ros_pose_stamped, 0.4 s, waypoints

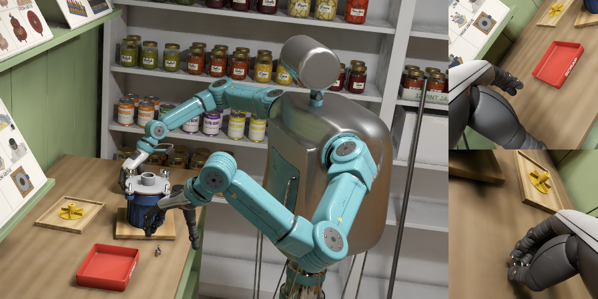R 483 -438 878, -1 0 -100, 90 43 -1, 8, tips 15 35 124, 24 57 125, 6 59 125. L 529 291 1090, 0 0 -100, -71 71 0, 96, tips 15 12 123, 21 -106 124, 4 -106 125. Base. Camera 861 1459 1760, -33 -88 -35, -94 31 9
right_pose: {position: {x: 0.4827, y: -0.4382, z: 0.8779}, orientation: {x: -0.536, y: -0.844, z: 0.002, w: 0.004}}
right_gripper: {position: 0.0080}
right_thumb: {thumb_x: 0.0151, thumb_y: 0.0349, thumb_z: 0.1238}
right_index: {index_x: 0.0241, index_y: 0.0569, index_z: 0.1253}
right_middle: {middle_x: 0.0065, middle_y: 0.0590, middle_z: 0.1247}
left_pose: {position: {x: 0.5287, y: 0.2908, z: 1.0899}, orientation: {x: 0.382, y: -0.924, z: 0.001, w: 0.001}}
left_gripper: {position: 0.0960}
left_thumb: {thumb_x: 0.0152, thumb_y: 0.0120, thumb_z: 0.1231}
left_index: {index_x: 0.0212, index_y: -0.1056, index_z: 0.1242}
left_middle: {middle_x: 0.0041, middle_y: -0.1062, middle_z: 0.1253}
base: {forward: 0.0000, left: 0.0000, turn_left: 0.000}

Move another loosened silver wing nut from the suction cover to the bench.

right_pose: {position: {x: 0.4828, y: -0.4382, z: 0.8729}, orientation: {x: -0.537, y: -0.844, z: 0.002, w: 0.002}}
right_gripper: {position: 0.0000}
right_thumb: {thumb_x: 0.0173, thumb_y: 0.0459, thumb_z: 0.1203}
right_index: {index_x: 0.0228, index_y: 0.0510, index_z: 0.1231}
right_middle: {middle_x: 0.0061, middle_y: 0.0522, middle_z: 0.1217}
left_pose: {position: {x: 0.5284, y: 0.2909, z: 1.0899}, orientation: {x: 0.382, y: -0.924, z: 0.001, w: 0.001}}
base: {forward: -0.0001, left: -0.0001, turn_left: 0.000}
